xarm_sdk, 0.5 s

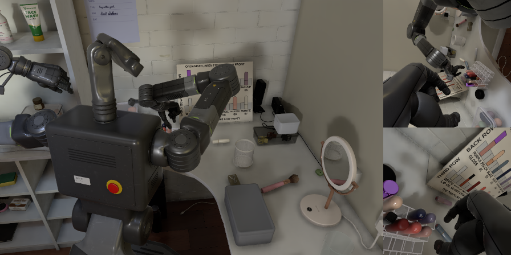R 452 -49 124, 0 -31 -95, 100 -8 3, 20, tips 15 22 125, 15 71 126, 6 43 74, -10 40 66, -22 39 59. L 240 282 351, 59 -11 -80, 4 99 -10, 20, tips 15 -22 125, 16 -71 126, 6 -43 74, -10 -40 66, -21 -39 59. Base. Camera -565 -414 862, 79 21 -58, 26 -97 -1
right.set_servo_cartesian([451.6, -49.2, 124.3, 178.2, 17.8, 84.8])
right.set_gripper_position(175)
right.move_thumb(15.0, 22.2, 124.7)
right.move_index(15.3, 70.7, 126.0)
right.move_middle(6.3, 43.2, 74.2)
right.move_ring(-9.9, 40.0, 65.9)
right.move_little(-21.7, 38.7, 59.4)
left.set_servo_cartesian([239.9, 282.4, 351.0, -172.6, 36.2, -177.8])
left.set_gripper_position(174)
left.move_thumb(15.2, -22.3, 124.7)
left.move_index(15.6, -70.8, 125.8)
left.move_middle(6.1, -43.2, 74.0)
left.move_ring(-10.0, -40.2, 66.3)
left.move_little(-21.3, -39.5, 59.3)
base.move(0.0, 0.0, 0.0)

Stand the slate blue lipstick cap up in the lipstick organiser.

right.set_servo_cartesian([482.5, -170.0, 83.8, 179.6, 3.0, 78.5])
right.set_gripper_position(176)
right.move_thumb(15.1, 22.1, 124.7)
right.move_index(15.2, 70.9, 126.0)
right.move_middle(6.2, 43.2, 74.3)
right.move_ring(-9.9, 40.0, 65.7)
right.move_little(-21.5, 38.7, 59.4)
left.set_servo_cartesian([239.8, 282.6, 350.9, -172.7, 36.3, -177.9])
left.set_gripper_position(178)
left.move_thumb(15.3, -22.1, 124.7)
left.move_index(15.5, -70.9, 125.8)
left.move_middle(6.1, -43.1, 74.0)
left.move_ring(-10.1, -40.2, 65.7)
left.move_little(-21.0, -39.4, 59.3)
